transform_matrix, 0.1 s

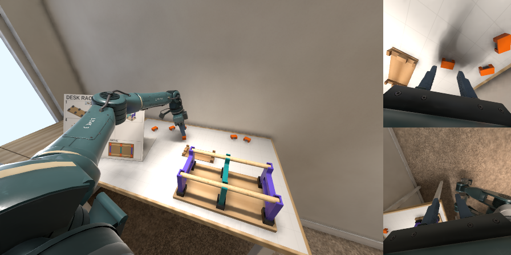R 321 -300 223, 0 1 -100, -97 -26 0, 39. L 594 418 52, 13 -19 -97, 82 57 0, 50. Base. Head 33 32. Camera 104 48 462, 71 46 -53, 54 -84 0
right matrix: 0.255 -0.967 -0.004 0.321 -0.967 -0.255 0.005 -0.300 -0.006 0.002 -1.000 0.223; gripper: 0.039
left matrix: -0.552 0.823 0.132 0.594 0.801 0.568 -0.190 0.418 -0.231 0.001 -0.973 0.052; gripper: 0.050
base: 0.000 0.000 0.000
head: 0.573 0.563

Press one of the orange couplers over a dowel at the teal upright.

right matrix: 0.255 -0.967 -0.004 0.322 -0.967 -0.255 0.005 -0.300 -0.006 0.003 -1.000 0.223
left matrix: -0.559 0.818 0.134 0.594 0.796 0.575 -0.189 0.419 -0.232 0.001 -0.973 0.031; gripper: 0.045
